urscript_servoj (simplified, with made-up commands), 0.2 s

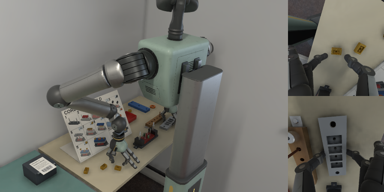R joints 63 69 -121 100 -36 -17 -77, 312 -426 20, -2 0 -100, -98 -21 2, 49, tips 0 -35 145, 23 97 134, 0 32 146, -23 96 135. L joints 60 35 -124 122 -54 -46 16, 205 155 53, -2 -1 -100, 89 46 -3, 44, tips 0 32 145, 23 -101 130, 0 -30 147, -23 -102 129. Torso joints 924. Base. Camera -629 968 1018, 58 -68 -44, -73 -68 8
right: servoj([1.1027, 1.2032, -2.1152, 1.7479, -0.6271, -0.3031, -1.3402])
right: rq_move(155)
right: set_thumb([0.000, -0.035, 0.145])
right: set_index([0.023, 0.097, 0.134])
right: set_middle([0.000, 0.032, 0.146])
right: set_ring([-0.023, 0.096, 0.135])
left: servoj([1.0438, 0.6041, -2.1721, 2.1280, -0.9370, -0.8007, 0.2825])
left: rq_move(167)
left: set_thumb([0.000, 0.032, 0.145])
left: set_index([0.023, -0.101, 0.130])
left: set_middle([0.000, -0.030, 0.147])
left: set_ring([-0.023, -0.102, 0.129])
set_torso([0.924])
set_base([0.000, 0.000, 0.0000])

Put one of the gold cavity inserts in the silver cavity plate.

right: servoj([1.1114, 1.2139, -2.1120, 1.7649, -0.6404, -0.3089, -1.3366])
right: rq_move(185)
right: set_thumb([0.000, -0.006, 0.136])
right: set_index([0.023, 0.089, 0.138])
right: set_middle([0.000, -0.007, 0.131])
right: set_ring([-0.023, 0.089, 0.139])
left: servoj([1.0435, 0.6044, -2.1725, 2.1280, -0.9362, -0.8016, 0.2819])
left: rq_move(166)
left: set_index([0.023, -0.102, 0.129])
set_base([0.000, 0.000, -0.0002])
